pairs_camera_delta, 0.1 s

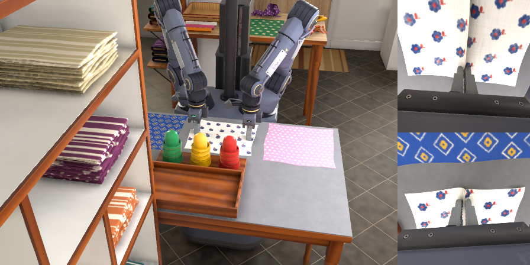R -6 -4 1695, 2 83 55, 21 -54 81, 6. L 199 17 1656, 1 84 55, 20 -54 82, 2. Base. Camera 940, -2 -84 -55

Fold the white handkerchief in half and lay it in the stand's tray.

R: position x=+0 y=+2 z=+1 grip=+1 | L: position x=+1 y=+2 z=+1 rotation rx=+0.3 ry=+0.2 rz=+0.0 grip=-2 | base forward=+0 left=+0 turn_left=+0.0
